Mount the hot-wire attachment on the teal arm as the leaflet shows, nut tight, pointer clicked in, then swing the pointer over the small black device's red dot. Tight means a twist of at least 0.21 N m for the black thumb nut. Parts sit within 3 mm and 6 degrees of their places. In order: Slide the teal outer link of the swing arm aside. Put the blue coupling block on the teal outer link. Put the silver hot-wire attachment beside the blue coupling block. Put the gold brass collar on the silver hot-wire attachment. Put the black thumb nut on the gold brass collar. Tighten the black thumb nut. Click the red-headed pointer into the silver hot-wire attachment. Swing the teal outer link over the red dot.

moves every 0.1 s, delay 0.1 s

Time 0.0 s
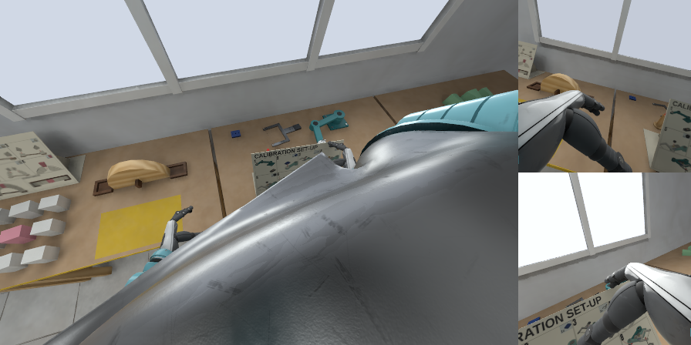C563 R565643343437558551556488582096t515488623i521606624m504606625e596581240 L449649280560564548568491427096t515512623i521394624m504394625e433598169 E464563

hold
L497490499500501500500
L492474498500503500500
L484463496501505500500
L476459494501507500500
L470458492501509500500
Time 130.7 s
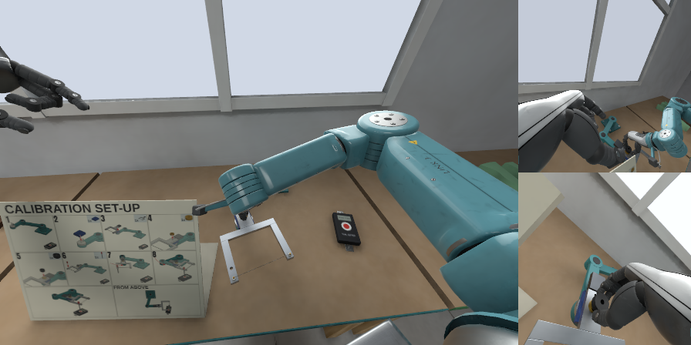C540 R489599327500600500496500600024t512527624i525566625m507567625e559540324 L424523314580558486483500402043t515493624i515413626m506457574e384552251 E480540

Rt499500500i500499500m500501500
R500500501500500500500t499499500i500501500
R500500500500497500500t500499500i500502500m500502500
R500500500500488500500t501499500i500503500m500503500
R500500500500478500500t501498500i500503500m500503500
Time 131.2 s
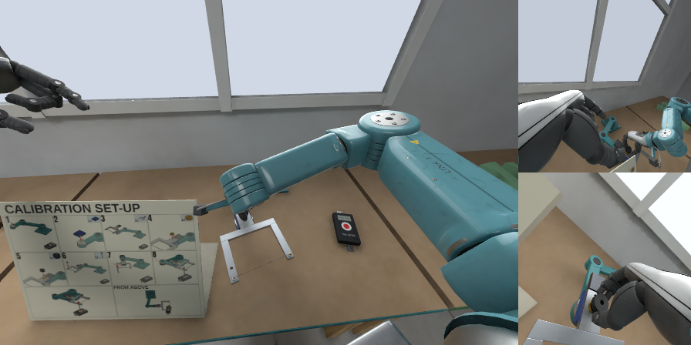C540 R489599327500600500492500600028t511525625i525568625m507568625e560540324 L424523314580558486483500402043t515493624i515413626m506457574e384552251 E480540

R500500500499468500500t502495499i500504500m500503500
R500500500499460500500t502496500i499503500e537494494
R500500500500456500500t502498500
R500499500500458501500t502500500m500501500
R500500500500473501500
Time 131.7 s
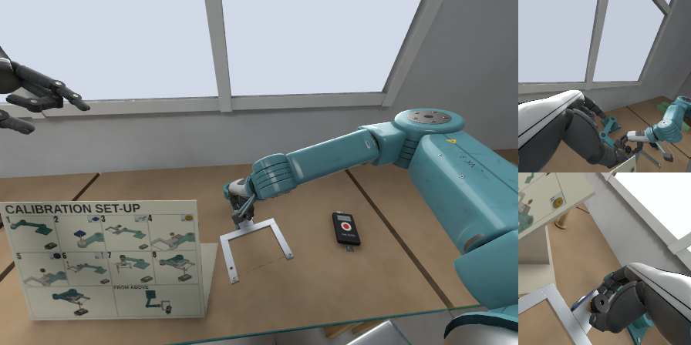C540 R489599328501600500434500575036t514520624i524572625m507572625e575539322 L424523314581558486483500402043t515493624i515413626m506457574e384552251 E480540

hold
hold
hold
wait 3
R500501499
hold
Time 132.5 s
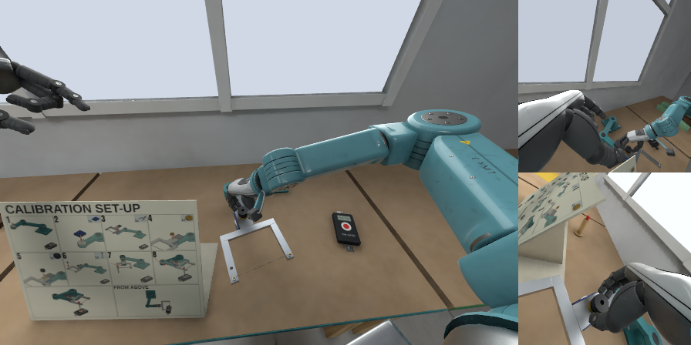C540 R489599328500600500423500563036t515521624i524572625m507572625e580538321 L424523314580558486483500402043t515493624i515413626m506457574e384552251 E480540

hold
hold
Rt500505500i500495500m500496500
hold
Ri500495500m500496500
R500500500500501500500t500504500i500495500m500496500
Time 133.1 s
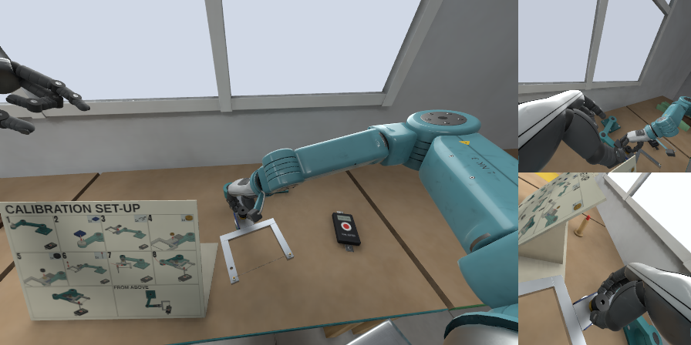C540 R489600327500600500423500564029t515525624i524568625m507569625e580539321 L424523314580558486483500402043t515493624i515413626m506457574e384552251 E480540

Rt500499500i500495500m500496500
Rt501506499i499497499m500498499
R501500500t502520494i498491497m499492497
R501500500500501500500t504533488i498485495m499486494
Rt504535485i498483493m499484493
R500499500500503500500t503535486i497481494m499483493
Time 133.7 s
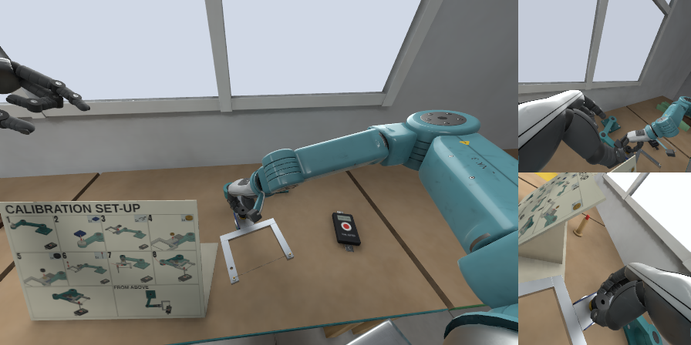C540 R489600327500600500424500565024t516528624i524566625m506567625e580539321 L424523314580558486483500402043t515493624i515413626m506457574e384552251 E480540

R500499500500511500500i497481493e492498502
R500499501500521500500
R500500501500532499500t505534485
R500500501500540499500e465503508
R501500501500544500500
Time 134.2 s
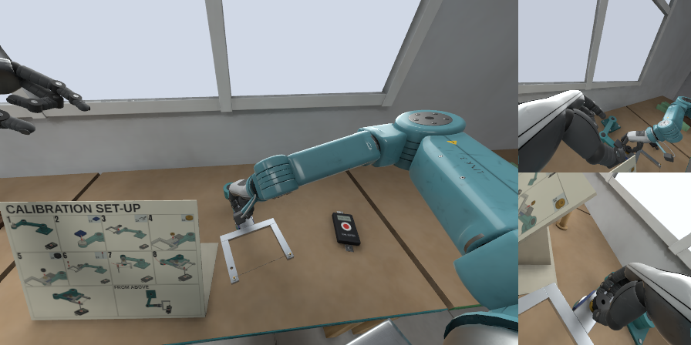C540 R489600327500600500445500583021t511529624i525564625m505566625e574540323 L424523314580558486483500402043t515493624i515413626m506457574e384552251 E480540

R502499501501542500500t512534486i496483494m500483493
R502499501501527499500
R502499501500511499500
Rt516534485m500482492
hold
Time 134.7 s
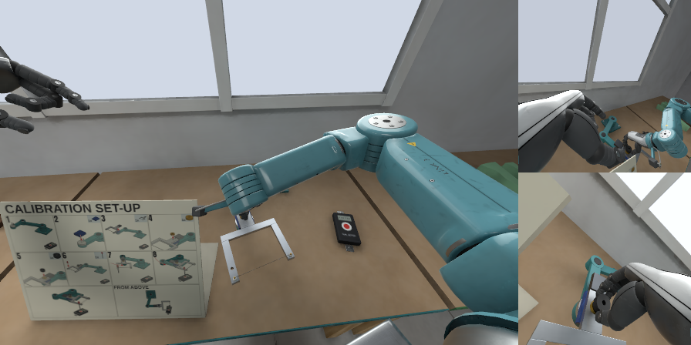C540 R489599327500600500495500600021t507529623i525563625m506567625e560542324 L424523314581558486483500402043t515493624i515413626m506457574e384552251 E480540

hold
R500500500500500500500t516535485
hold
Rt517535484
hold
Rt512522493i497489497m499489496
R501500501500502500500t502504499i499498499m500498499
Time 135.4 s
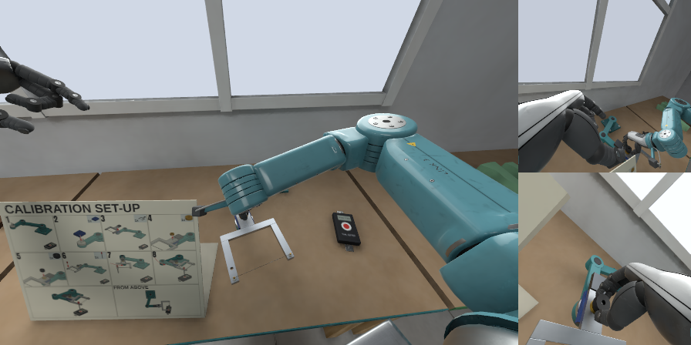C540 R489599327500600500495500600021t509529623i526563625m507567625e559542324 L424523314580558486483500402043t515493624i515413626m506457574e384552251 E480540

Rt500499500i500501500m500501500
R501500501t500499500i500502500m500501500
R501500500499500500500t501499500i500502500m500502500
Rt501499500i500502500m500503500
R500498500500500500500t503493500i499507500m500507500
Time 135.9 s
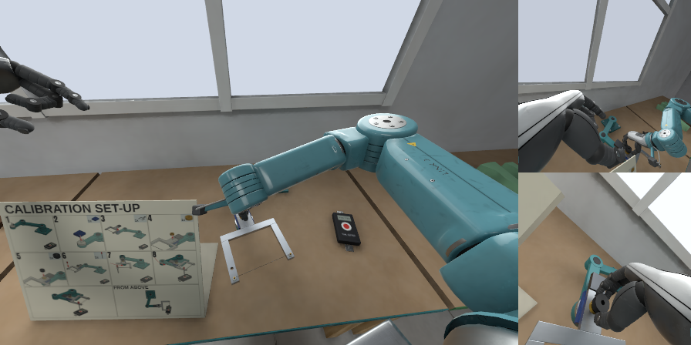C540 R489599327500600500496500600027t508526624i526566625m507569625e560542324 L424523314580558486483500402043t515493624i515413626m506457574e384552251 E480540

R500493500t506489500i500512500m500509500
R498487500t506492500i498509500m500506500
R495481501500500502500t504497501m500502500
R487479505500499506500i499500500
R473485511499498512500
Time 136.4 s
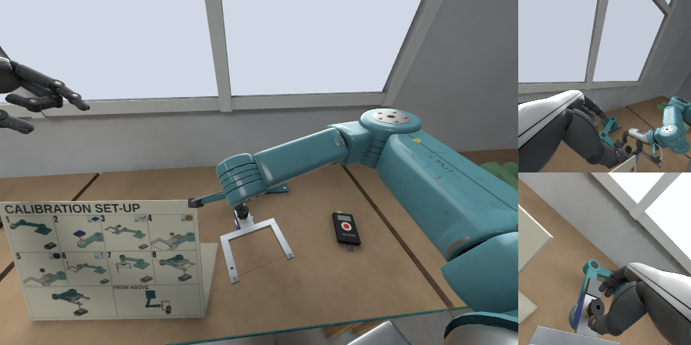C540 R487593328498600500496500600045t514516624i524577625m507577625e560539324 L424523314580558486483500402043t515493624i515413626m506457574e384552251 E480540

R461492515499498516500
R457497516499497518500e492509500
R456498516499497519500t501500500e492511500
R456499516499497520500e491514499
R456500517498497520500e490517499
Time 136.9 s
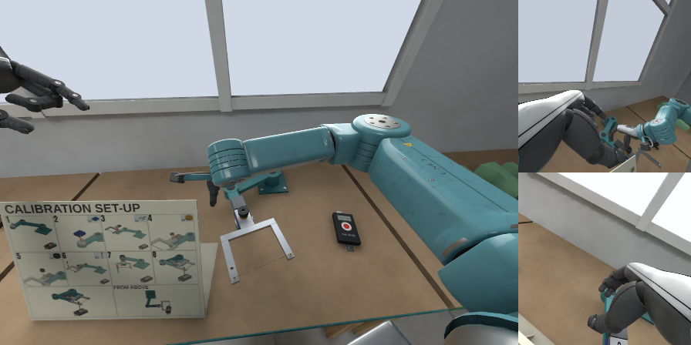C540 R464589336466594497491500600044t515517625i524576625m507577625e555544324 L424523314580558486483500402043t515493624i515413626m506457574e384552251 E480540

R456500517498497520500e488518498
R455500517498497520500e486520497
R455499516498497520500e483520496
R456501516498497520500e481522494
R455501517498497520500e478521493
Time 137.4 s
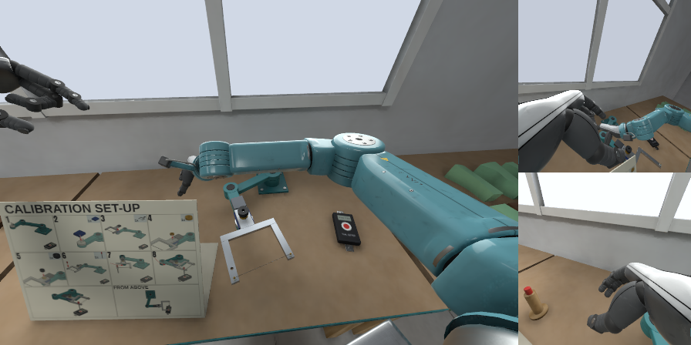C540 R442588344439579491486501599044t515517625i524576625m507577625e549551323 L424523314580558486483500402043t515493624i515413626m506457574e384552251 E480540

R457501516498498519500e475520491
R461501515498498517500e474518490
R469500511498498514500e478513490
R483500506499499508500
hold
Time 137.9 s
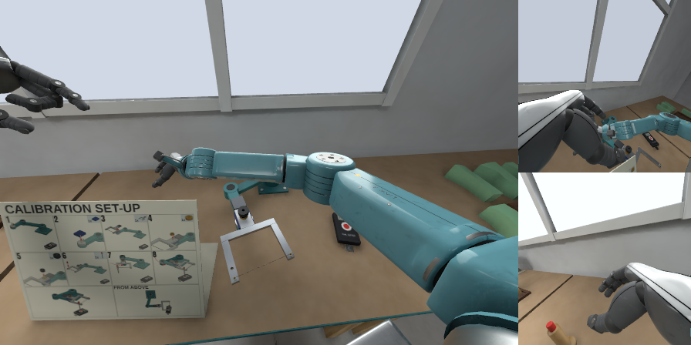C540 R422588351420558484481500598044t515517625i524576625m507577625e537559319 L424523314580558486483500402043t515493624i515413626m506457574e384552251 E480540

hold
hold
B502499508
B507497524
B513494542
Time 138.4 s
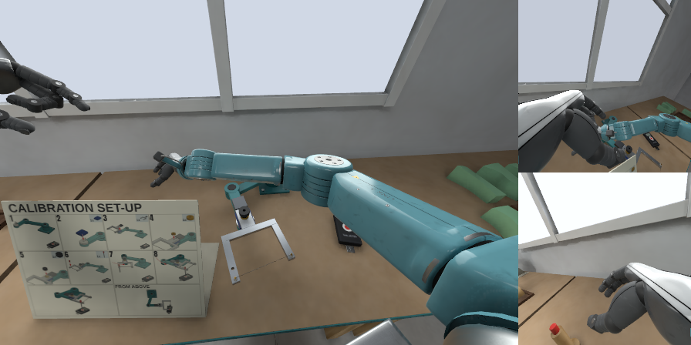C540 R421588351420558485481500598044t515517625i524576625m507577625e536560318 L424523314580558486483500402043t515493624i515413626m506457574e384552252 E480540

B517492554
B518492559
B517492556
B514493546
B509496530
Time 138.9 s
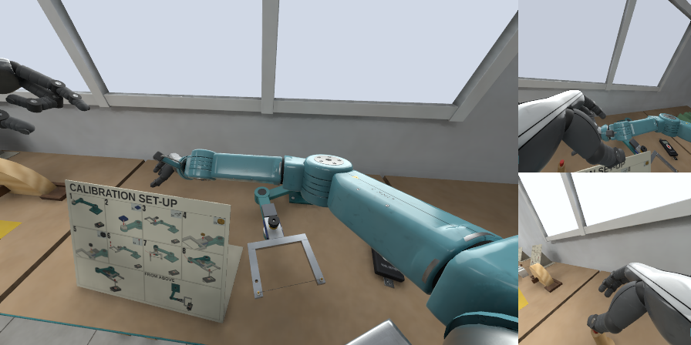C540 R421588351420558485481500598044t515517625i524576625m507577625e537560317 L424523314581558486483500401043t515493624i515413626m506457574e385552252 E480540

R501500500 B504499512
hold
hold
hold
hold
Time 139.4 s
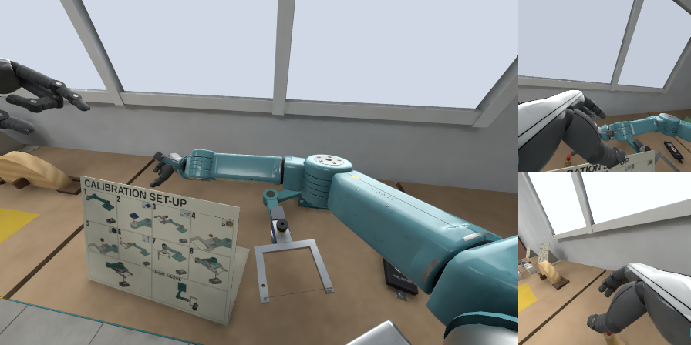C540 R421588351420558485481500598044t515517625i524576625m507577625e535560318 L424523314580558486483500402043t515493624i515413626m506457574e384552251 E480540

hold
Rt500499500i499502501m499498500
Rt500492501i498510502m498488495
Rt500482501i496520501m498472476
Rt500475499i493523498m500472461
Rt500479497i494519496m502482459
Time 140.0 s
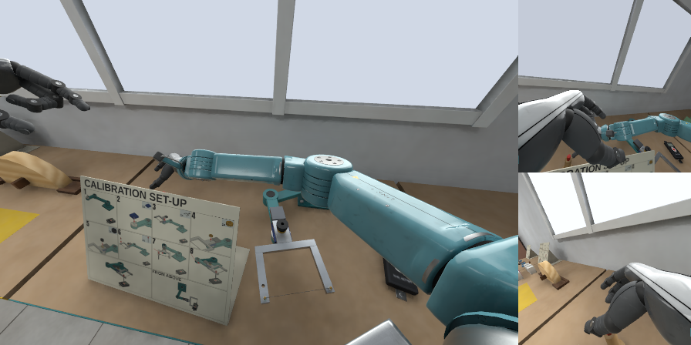C540 R421588351420558485481500598053t515505626i521592627m503555610e536560318 L424523314580558486483500402043t515493624i515413626m506457574e384552251 E480540

Ri495510497m502493474
Rm500497491
Rm500499495
Rt500499500m500500497
hold
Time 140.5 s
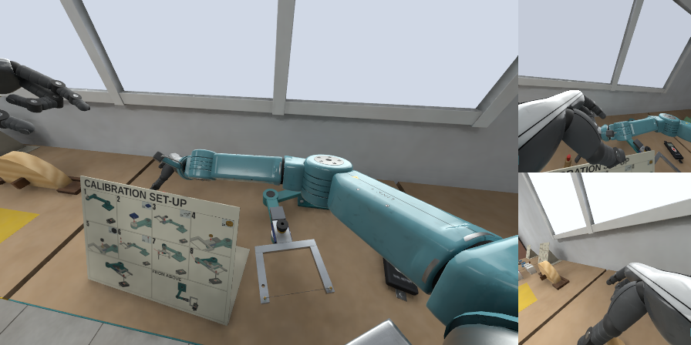C540 R421588351420558485481500598071t515488623i515606624m506543576e536560318 L424523314580558486483500402043t515493624i515413626m506457574e384552251 E480540

hold
hold
R508510501t500508502i500490502
R514520503500499500500t500512502i500485502
R510525502t500512501i500484501
R500522500t500511500i500488500
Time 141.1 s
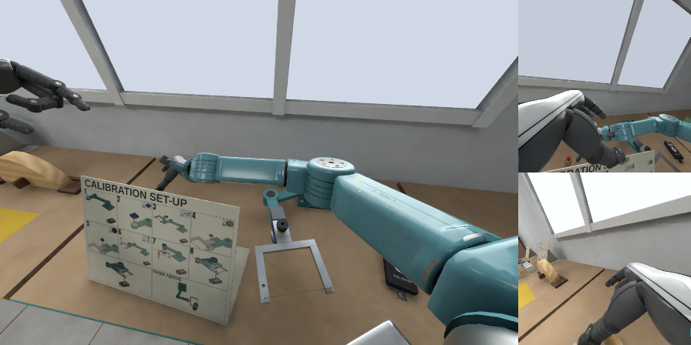C540 R424592352420558485481500598061t515494625i515597625m506543574e538563318 L424523314580558486483500402043t515493624i515413626m506457574e384552251 E480540

R496514498t500509500i500489500
Rt500510500i500488500
R500500500t500511500i500488500
Rt500509500i500494500
Rt500509500i500495500
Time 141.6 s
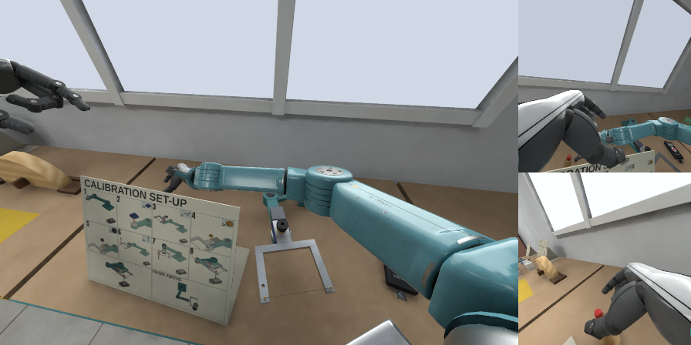C540 R424598351420558484480500598035t515510625i515577626m506543574e538566317 L424523314580558486483500402043t515493624i515413626m506457574e384552251 E480540

Rt500509500i500497500
Rt501505499i501490498m500500499
Rt500500499i500499500m500501500
Rt500502500i500499500
Rt501513498i501491498m500500499
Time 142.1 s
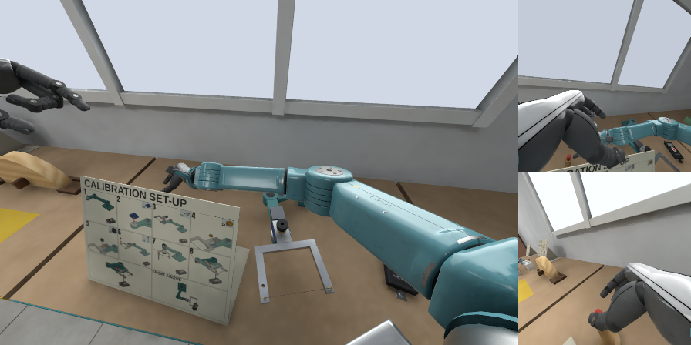C540 R424598352420558484480500598020t515520624i516568625m506543573e538566317 L424523314580558486483500402043t515493624i515413626m506457574e384552251 E480540

Rt500501500i500501500m500500501
Rt499499500
Rt499495501i499507501m500500501
R499503500
R497510499
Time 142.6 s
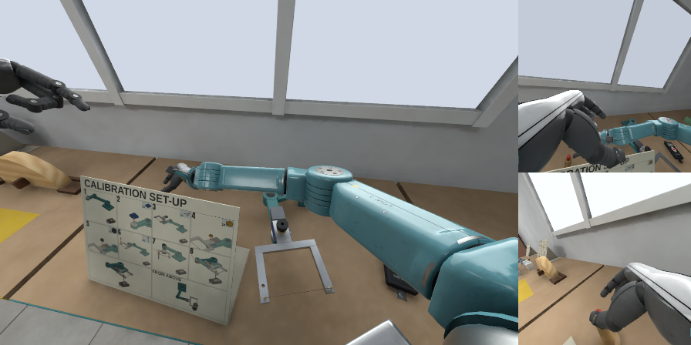C540 R424598351420558484480500598019t515523624i516570625m506544574e538566317 L424523314580558486483500402043t515493624i515413626m506457574e384552251 E480540

R495515499
R495516499
R495514499
R496511499
R498507500
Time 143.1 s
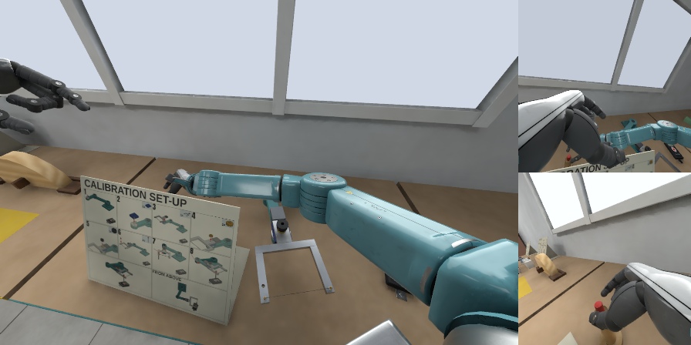C540 R422604351420558484480500598020t515522624i516571625m506544574e535570314 L424523314580558486483500402043t515493624i515413626m506457574e384552251 E480540

hold
R500501500
Re500497501
hold
hold
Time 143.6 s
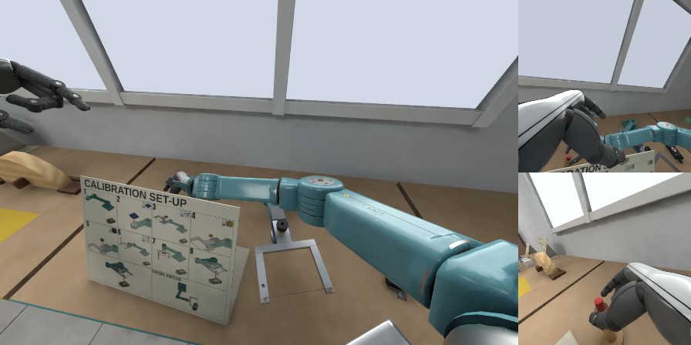C540 R421606351420558484480500598020t515522624i516571625m506544574e534571313 L424523314580558486483500402043t515493624i515413626m506457574e384552251 E480540

Rt500504500i499499500
Rt500506500i499496500
Rt500506500i500496500
Rt500505500i500496500
Rt500505500i500496500
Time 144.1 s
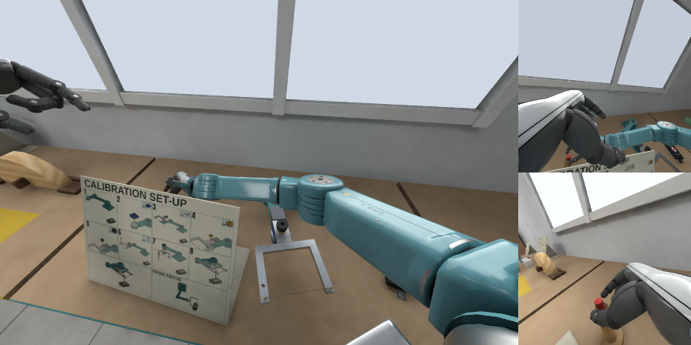C540 R421606351420558484480500598014t515527624i515569625m506544574e534570314 L424523314580558486483500402043t515493624i515413626m506457574e384552251 E480540

Rt500504500i500496500
Rt500504500i500496500
Rt500504500i500496500
Rt500505500i501496500
Rt500505500i501496500
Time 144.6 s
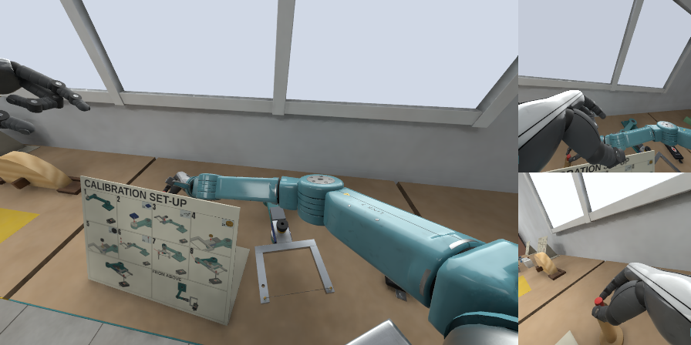C540 R421606351420558484480500598005t515533625i515563625m506544574e534570314 L424523314580558486483500402043t515493624i515413626m506457574e384552251 E480540

Rt500503499i500498499
Rt501508497i501492497m500500498
Rt501514494i502486495m500500497
R500496500t501515494i502485495m500500497
R500488500m500500497
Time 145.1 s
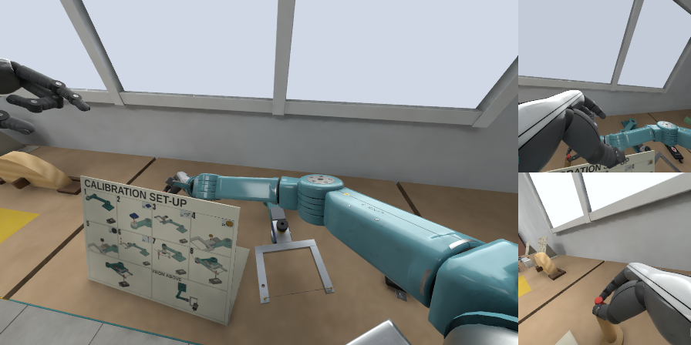C540 R421607351420558484480500598002t516535624i516561625m506544573e534570314 L424523314580558486483500402043t515493624i515413626m506457574e384552251 E480540

R500477500t501514495m500500497
R499465500m500500497
R500456500m500500497e505474511
R500449500e504469512
R508450499500496500500m500500497e512469512
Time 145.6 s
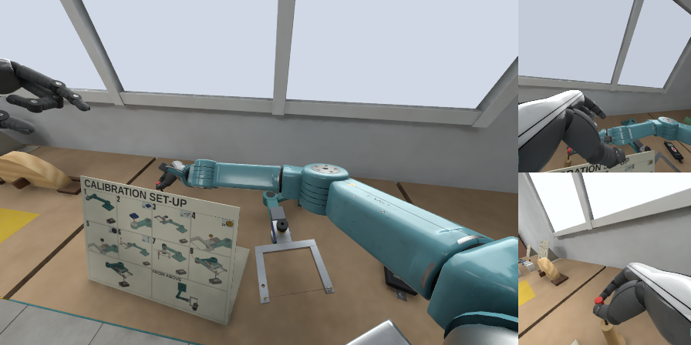C540 R421593351420557484481500598001t515536624i515561625m507544568e535563317 L424523314581558486483500402043t515493624i515413626m506457574e384552251 E480540

R521456498500490500500e527469514
R534463497500485500500m500500497e540469514
R541471496500482500500e545472511
R544476493500481500500e546477506
R546480488500481500500m500501498
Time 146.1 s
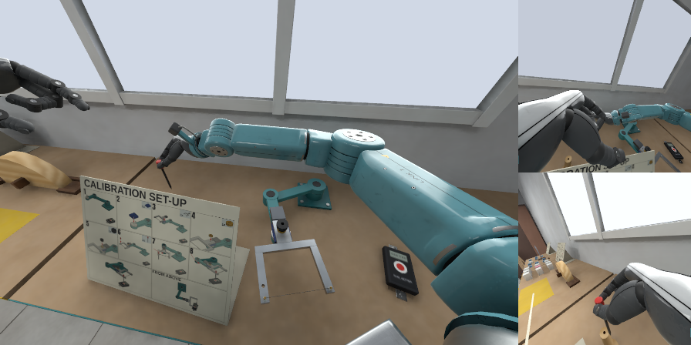C540 R433571349424558470463500593001t515536624i515561625m507544564e550547323 L424523314581558486483500402043t515493624i515413626m506457574e384552251 E480540

R547483483500482500500
R548487480500482500500
R548489478500482500500
R547490477499483500500
R547492476499484500500
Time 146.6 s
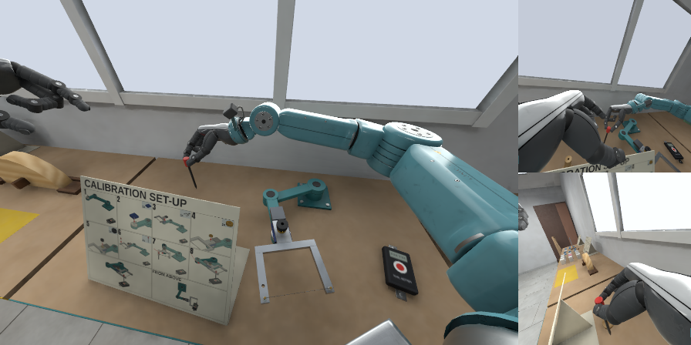C540 R458563339437558449436499577002t515536624i515561625m507545563e573546322 L424523314581558486483500402043t515493624i515413626m506457574e384552251 E480540

R546493475500484500500
R546494474500484500500
R545495472499483500500e529503487
R543497470499482500500
R541498468500481500500
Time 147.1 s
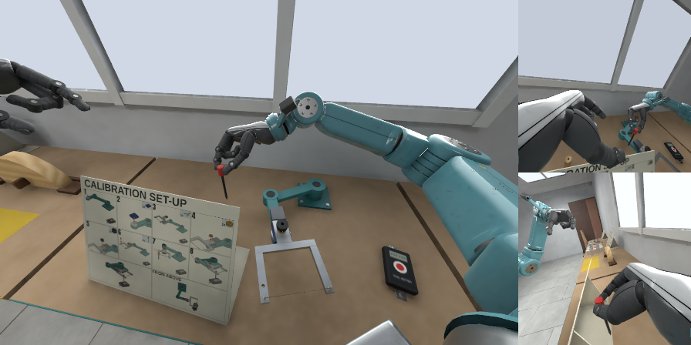C540 R485559324455558432416499554002t515536624i515561625m507545562e593549315 L424523314581558486483500402043t515493624i515413626m506457574e384552251 E480540

R536502466500481500500
R530505465499481500500
R522508464499480500500
R514512463500480500500e501505499
R507516462500480500500
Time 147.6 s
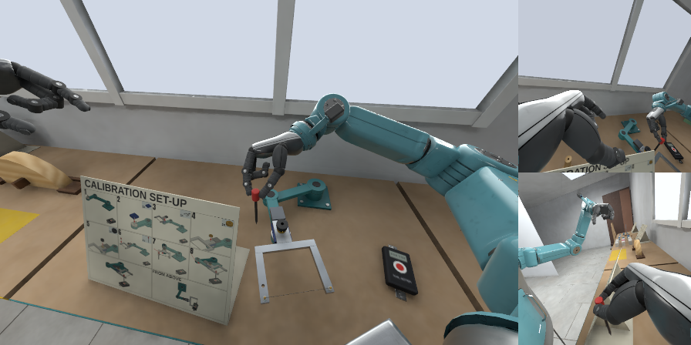C540 R502560305480558421403498523002t515536624i515561625m507545562e599552311 L424523314580558486483500402043t515493624i515413626m506457574e384552251 E480540

R502519462500481500500
R498523464499482500500
R497525468499484500500
R498524476500489500500
R499521486500494500500t502514495
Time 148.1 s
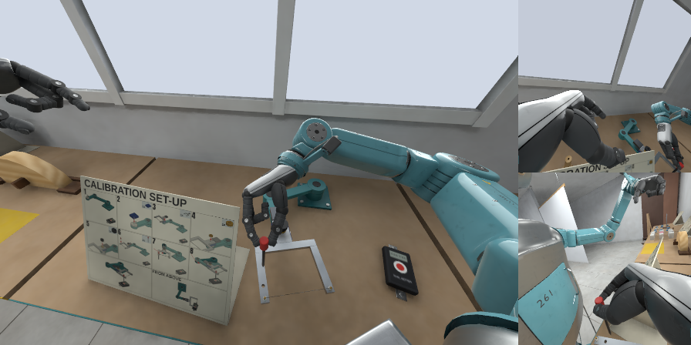C540 R503570288504558418400498494002t515536624i515561625m507545562e593558313 L424523314580558486483500402043t515493624i515413626m506457574e384552251 E480540

R500514493500497500500
R500507498
hold
hold
hold
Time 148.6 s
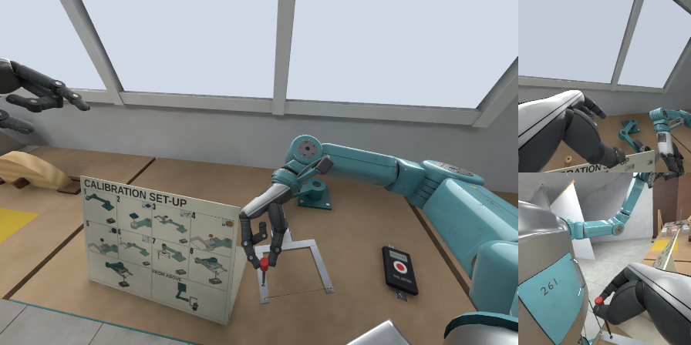C540 R503576284509558419401498488002t515536624i515561625m507545563e592561313 L424523314580558486483500402043t515493624i515413626m506457574e384552251 E480540

R500501500
R500503500
R500505500
R500504500
R500504500
R500504500
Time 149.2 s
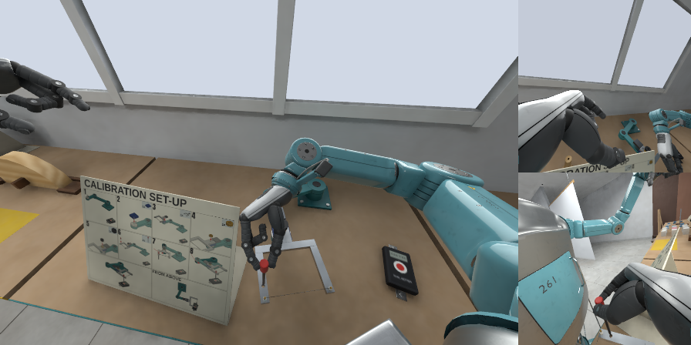C540 R503578284509558419401498488002t515536624i515561625m507545562e592562312 L424523314580558486483500402043t515493624i515413626m506457574e384552251 E480540

R500505500
R500506500
R500506500
R500506500
R500505500
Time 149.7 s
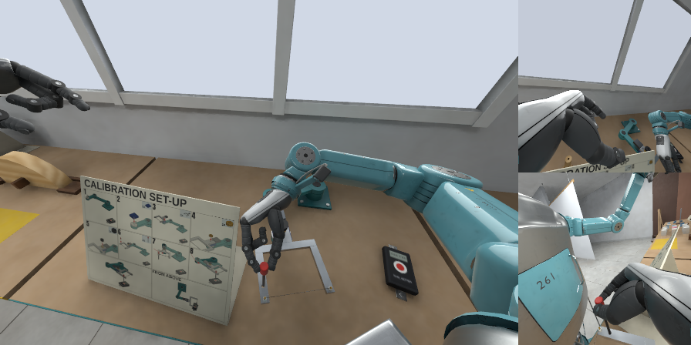C540 R503581284509558419401498488002t515536624i515561625m507545562e592563312 L424523314580558486483500402043t515493624i515413626m506457574e384552251 E480540

R500503500
hold
Rt503513496
hold
hold
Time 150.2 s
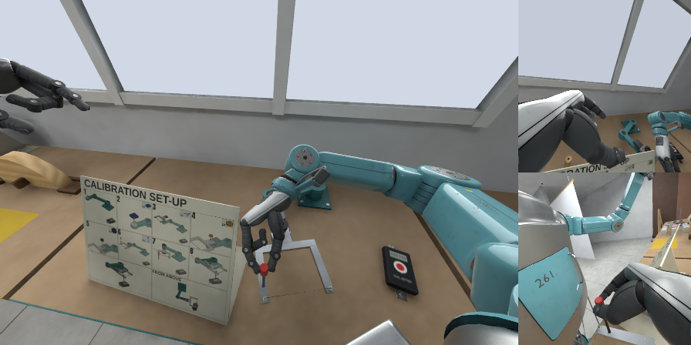C540 R503582284509558419401498488002t516536624i516561625m507545562e592563312 L424523314580558486483500402043t515493624i515413626m506457574e384552251 E480540

R500509500t503518494i503483494m500500501e500500500
R500519500t504529487i506472487
R500525500t505533483i507468483
R501527500t505533483i507467482
R501525500
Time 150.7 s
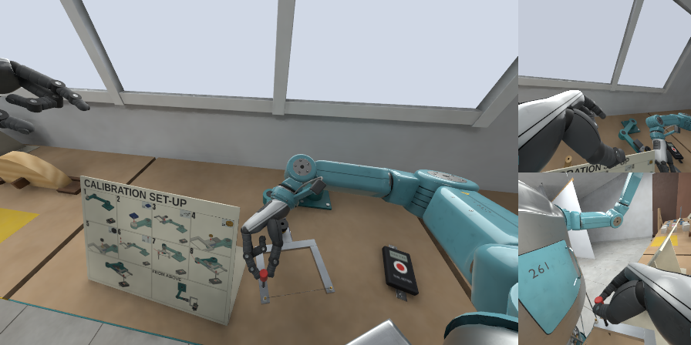C540 R503590284509558419401498488001t516537624i516560625m507545563e592565311 L424523314580558486483500402043t515493624i515413626m506457574e384552251 E480540

R500522500m500500499
R500518500
R500513500
R500507500
hold
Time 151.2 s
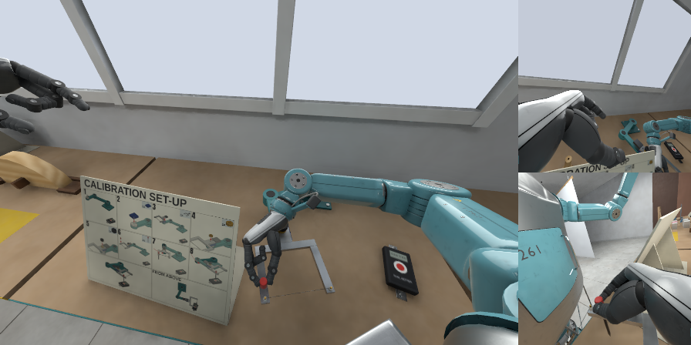C540 R503599284509558419401498488001t516537624i516560625m507545562e592570309 L424523314580558486483500402043t515493624i515413626m506457574e384552251 E480540

hold
hold
R500501500
R500503500
R500504500
R500504500
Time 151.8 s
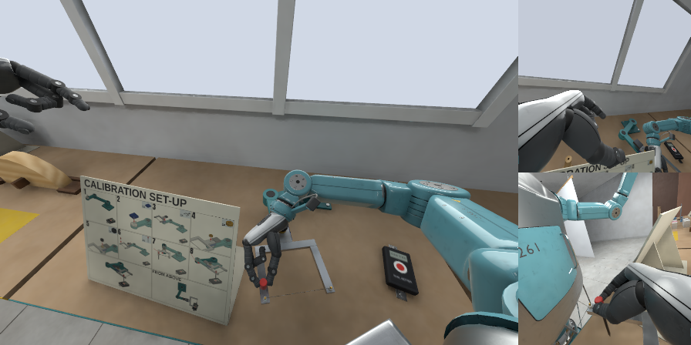C540 R503600284509558419401498488001t516537624i516560625m507545562e592570309 L424523314580558486483500402043t515493624i515413626m506457574e384552251 E480540

R500505500
R500505500
R500506500t502533483i507467482
R501508500
R501509500
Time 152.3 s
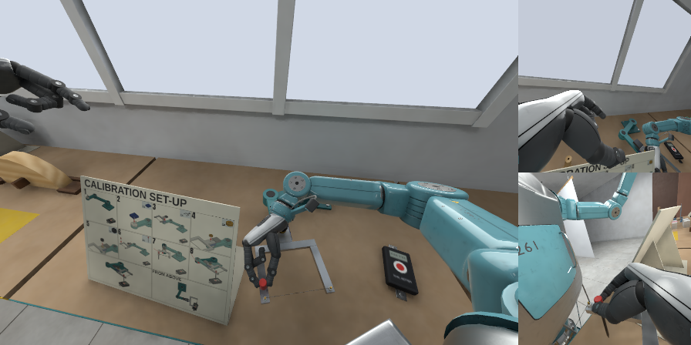C540 R503602284508557419401497488001t518537624i516560625m507545562e591571309 L424523314580558486483500402043t515493624i515413626m506457574e384552251 E480540

R501510499
R500500500500500500500
R500499499
hold
hold
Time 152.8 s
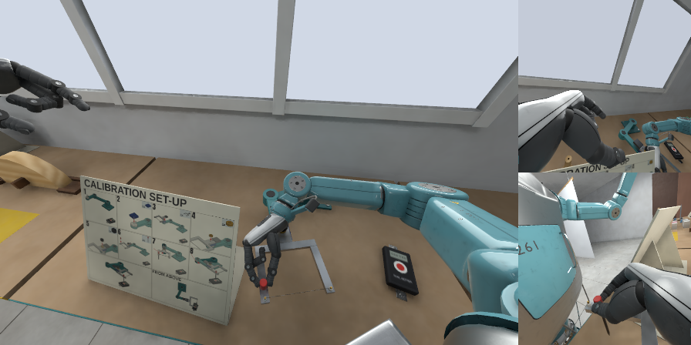C540 R503602284508557418401497488001t519537624i516560624m507545562e591571309 L424523314580558486483500402043t515493624i515413626m506457574e384552251 E480540

hold
Rt502534482i507468483
hold
R501500498501500499500
R501498498
hold
R500497499
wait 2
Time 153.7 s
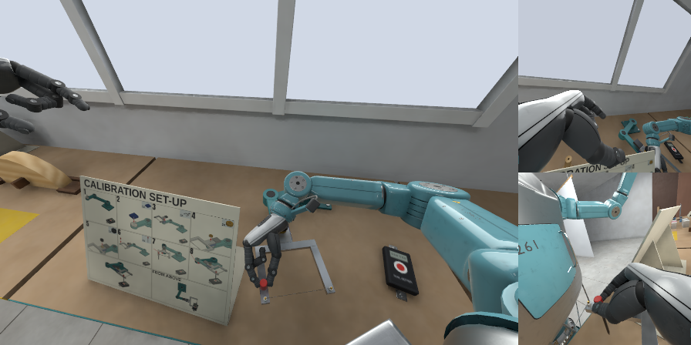C540 R503601284509558419401498488001t518537624i516560625m507545562e592571309 L424523314580558486483500402043t515493624i515413626m506457574e384552251 E480540

R500499499
R500501499
R500501499
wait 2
Rt501518493i503483493
R500501499499499500500t499500500i500499500
Rt500499500i500501500
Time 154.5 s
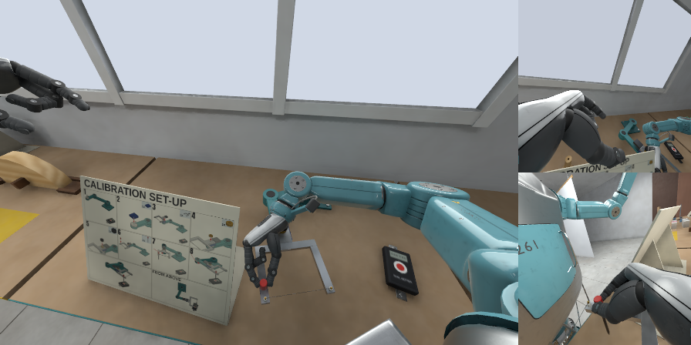C540 R503602284509558419401498488001t519536624i516560625m507545562e592571309 L424523314580558486483500402043t515493624i515413626m506457574e384552251 E480540

R500501499500500500500t500499500i500501500
Rt500499500i500502500
Rt500498500i500502500
Rt499489500i500510500m500499504
R500499500t498487499i500511500
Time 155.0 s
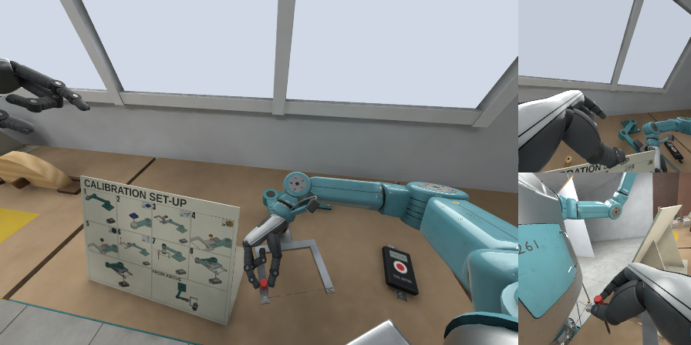C540 R503602284509558419401498488009t518531624i515565625m507545563e591571309 L424523314580558486483500402043t515493624i515413626m506457574e384552251 E480540

R500495500t498491500i500507500m499500507
R500489500t498496500i500501500m499500506
R501480502501500500500m500500506
R503470504502501500500m500499505
R506459508505501500500m500500502
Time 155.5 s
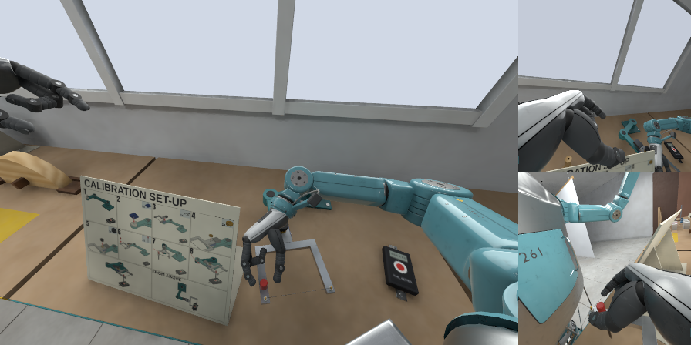C540 R504596284509559419401498488021t516522624i515572625m506544572e592570309 L424523314580558486483500402043t515493624i515413626m506457574e384552251 E480540

R509452510507501500500m500500502e510471506
R510453511507501500500
R508461509506501500500
R505477505
R502492502501500500500
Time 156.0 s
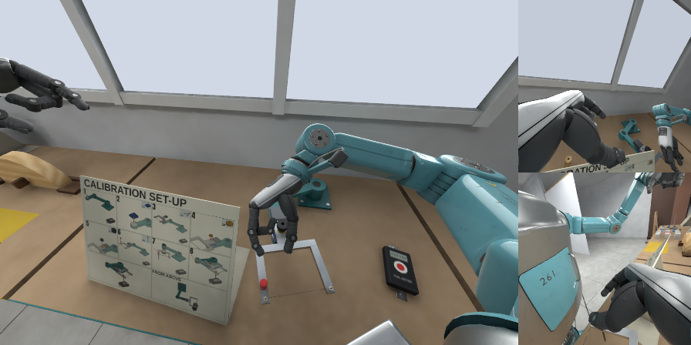C540 R508574289507567426401499490021t516522624i515572625m506544574e596557311 L424523314580558486483500402043t515493624i515413626m506457574e384552251 E480540

hold
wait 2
Ri500501501
Rt499492501i500510502m499501511
Rt499480502i501518502m498510532
Rt500473500i502527499m497539547
